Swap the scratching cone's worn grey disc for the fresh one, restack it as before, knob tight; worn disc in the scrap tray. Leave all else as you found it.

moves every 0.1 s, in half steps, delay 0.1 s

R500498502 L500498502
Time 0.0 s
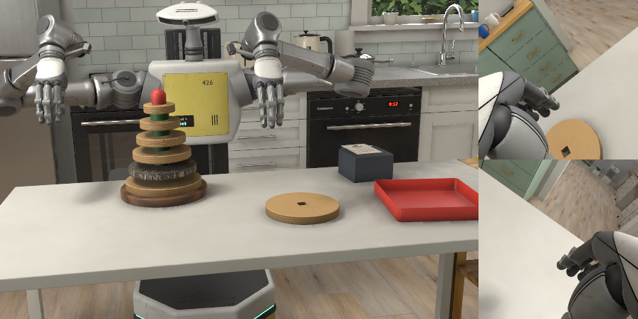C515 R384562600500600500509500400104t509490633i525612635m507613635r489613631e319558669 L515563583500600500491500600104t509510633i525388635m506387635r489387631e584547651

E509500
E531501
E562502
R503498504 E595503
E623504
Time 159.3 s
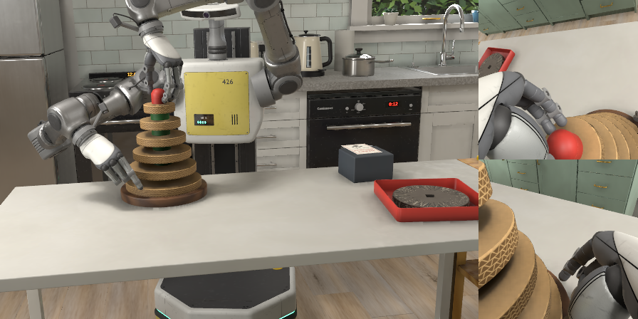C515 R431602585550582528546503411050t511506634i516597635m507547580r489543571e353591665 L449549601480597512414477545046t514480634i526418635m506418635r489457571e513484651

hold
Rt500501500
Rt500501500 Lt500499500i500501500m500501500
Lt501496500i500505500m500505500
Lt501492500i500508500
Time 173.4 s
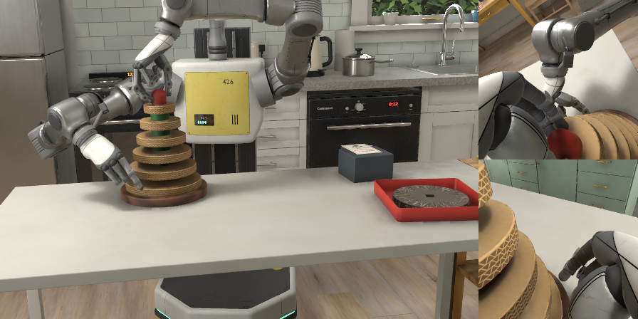C515 R431602585550582528545503411052t511504634i516597635m507547580r489543571e353591666 L448550602522597503595478522032t515474634i525426635m506426635r489453560e544508629

L503498508502592499500t501475492
L503498508502584499500t501475492
Rt500503500 L502498506502578499500t501475493e453532487
L502498506501572497500t501474492
L503498508499568498500t501474492
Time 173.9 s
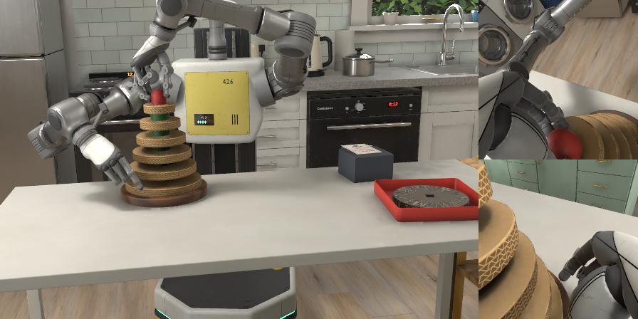C515 R431602585550582528545503411052t511504634i516597635m507547580r489543571e353591666 L448550602517598487583479449032t515474634i526426635m506426635r489453560e535517624

L504498505499562498500t501474492
L504498505501556497500t501474492
L504498505501548496500t501475492e457506505
L502498506499540496500t501474492
Rt501504500 L502498506499524498500t501475492
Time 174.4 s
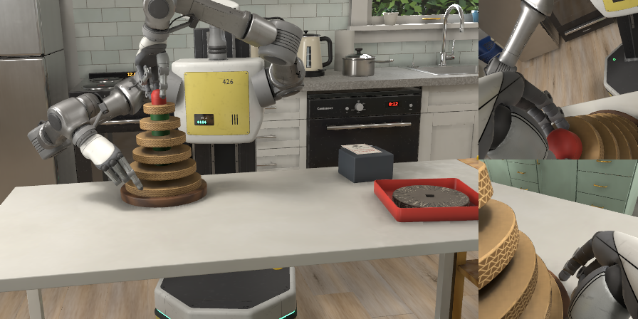C515 R431602585550582528545503411053t511503634i516597635m507547580r489543571e353591666 L449550602509598480548478415031t515473634i526428635m506425635r489453560e527520624

L499498504499510498500t501475492
Lt501475492i499509497
Rt501505500 Lt501476492
L501498502500500500500t501476492
Lt501476493
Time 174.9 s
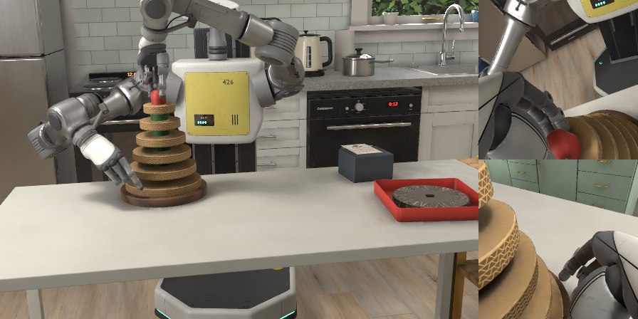C515 R431602585550582528546503411053t511503633i516597635m507547580r489543571e353591666 L449550602507598479542478412030t515473634i526429634m506425635r489453560e526521624

Rt501506500 Lt500476493
Lt500476493
Lt500480494i498508498m500510497
R503504501t501505501 L499498504t500491498i499503499m500504499
R503502501 L498498505499502496500t500500499i500499500m500499500
R500498500 L498496505t500501500
R497492499 L498496505i500499500m500499500
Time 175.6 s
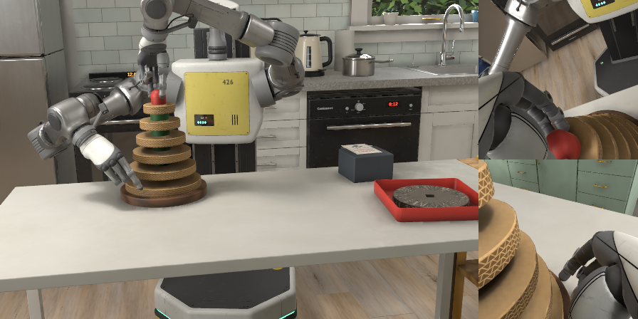C515 R431602585550582528546503411052t511504634i516597635m507547580r489543571e353591666 L449550602507598479541478412034t514475634i526427635m506424635r489453560e526520624

R490480495 L499492504t500499500i500499500m500499500
R482464491t500499500 L504484505t500500499i500498500m500497500
R473452484t499497500 L506468506t499504500i500493500m500494500r500501502
R467444473t499496500 L509454507t499508500i500490500m500491500r500503506
R463438462 L526448514t498510500i500488500m500489500r500503507
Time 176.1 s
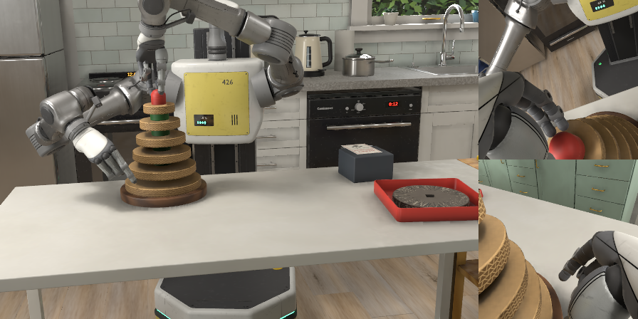C515 R426594582551582527546502411050t511506634i516597635m507547580r489543571e353585663 L449545602508597479541478412042t514478633i526422635m506419635r489454561e524517626

R459436457 L547448524t498511500i500488500m500489500r500502507
R466446463 L570452535t499509500i500491500m500492500r500501505e563476503
R475458473 L581456543e578478504
R486474486 L573464540r500500502e567486504
L557472531e548492504
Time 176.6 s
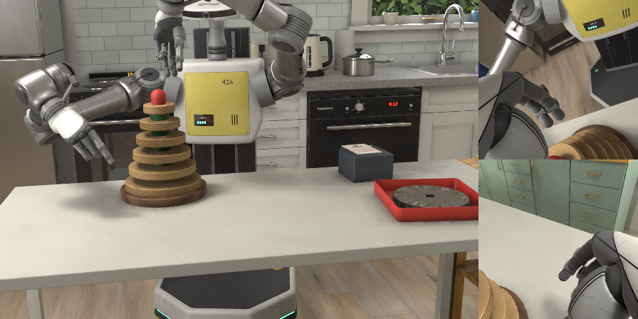C515 R417581572551582528546502411051t511505634i516597635m507547580r489543571e356576657 L464532610508597478541477412069t512491634i526407635m506406635r489457570e541511627

L532484518
L512494509
hold
R503498501
hold
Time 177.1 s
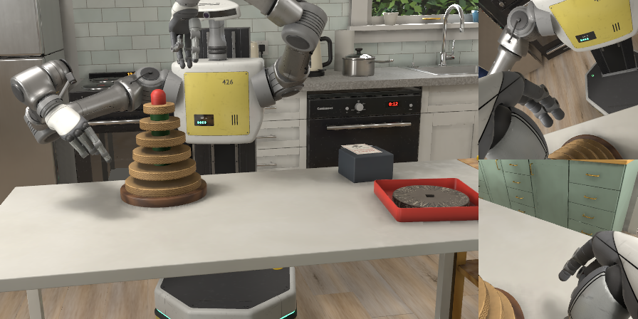C515 R416581572551582527546502411051t511505634i516597635m507547580r489543571e355576657 L469530613508597479541478412069t512492633i526407635m506406635r489457571e545510628

hold
L503498503
L505498502
hold
hold
hold
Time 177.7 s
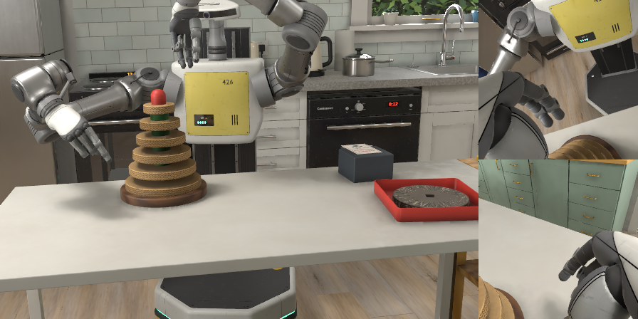C515 R416581572551582527546502411051t511505634i516597635m507547580r489543571e356576657 L470530613508597479541478412069t512492633i526407635m506406635r489457571e545510628

hold
hold
hold
hold
hold
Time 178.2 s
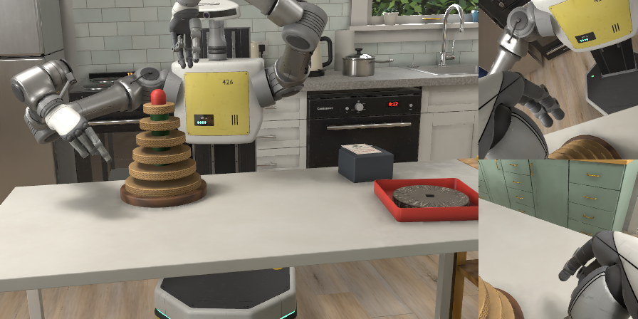C515 R416581572551582527546502411051t511505634i516597635m507547580r489543571e356576657 L470530613508597479541478412069t512492633i526407635m506406635r489457571e545510628

hold
hold
hold
hold
hold
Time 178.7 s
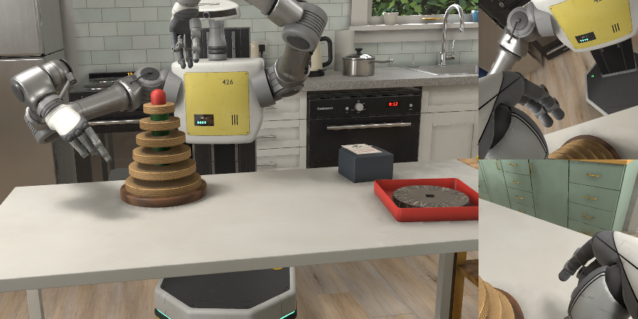C515 R416581572551582527546502411051t511505634i516597635m507547580r489543571e356576657 L470530613508597479541478412069t512492633i526407635m506406635r489457571e545510628

done
